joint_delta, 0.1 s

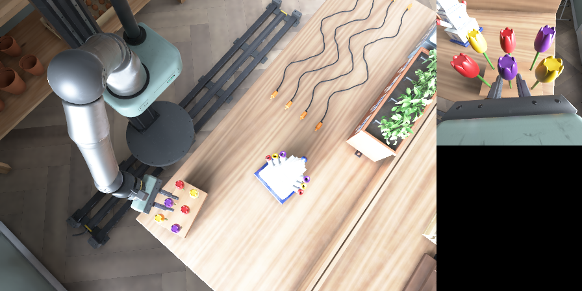R joints 30 37 -20 128 -79 -57 25, 465 -228 104, 72 26 -64, 33 -94 -1, 30. Torso joints 540. Base. Camera 632 -172 1038, -18 20 -96, 77 64 -1

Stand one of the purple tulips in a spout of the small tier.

R498504502497505502500500 B500500500
